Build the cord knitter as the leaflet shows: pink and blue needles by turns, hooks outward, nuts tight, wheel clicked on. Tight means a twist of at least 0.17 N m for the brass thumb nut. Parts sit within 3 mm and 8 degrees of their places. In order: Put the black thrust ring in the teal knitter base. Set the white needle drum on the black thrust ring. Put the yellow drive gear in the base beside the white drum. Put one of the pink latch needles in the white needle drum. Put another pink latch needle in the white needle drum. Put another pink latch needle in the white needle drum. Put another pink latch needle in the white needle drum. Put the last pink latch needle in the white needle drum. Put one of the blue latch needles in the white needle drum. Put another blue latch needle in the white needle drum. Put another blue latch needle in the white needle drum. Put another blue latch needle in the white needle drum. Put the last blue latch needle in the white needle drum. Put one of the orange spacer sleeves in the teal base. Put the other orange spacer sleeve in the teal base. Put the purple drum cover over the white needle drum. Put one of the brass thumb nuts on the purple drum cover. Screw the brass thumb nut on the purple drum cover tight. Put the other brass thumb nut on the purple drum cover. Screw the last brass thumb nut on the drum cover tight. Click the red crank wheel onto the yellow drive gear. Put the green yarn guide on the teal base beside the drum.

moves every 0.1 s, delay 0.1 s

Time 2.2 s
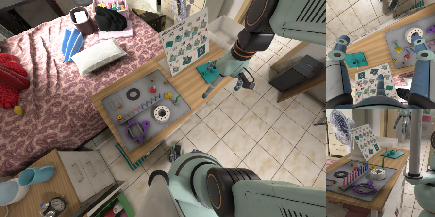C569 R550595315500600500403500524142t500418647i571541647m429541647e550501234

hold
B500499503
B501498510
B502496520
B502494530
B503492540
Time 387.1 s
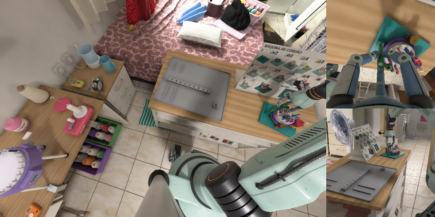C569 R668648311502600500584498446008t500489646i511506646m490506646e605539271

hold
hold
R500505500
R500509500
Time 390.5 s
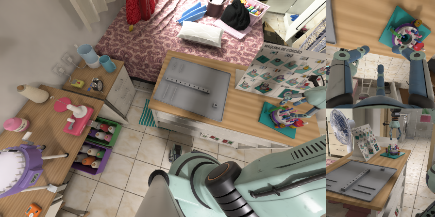C569 R655626302500600500584500446060t500462647i533519647m467519647e591521261

hold
hold
hold
hold
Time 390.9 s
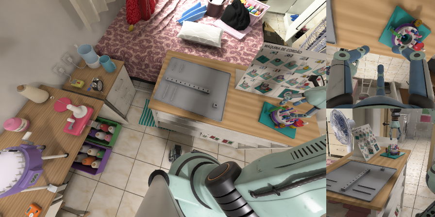C569 R655626302500600500584500446060t500462647i533519647m467519647e591521261

done
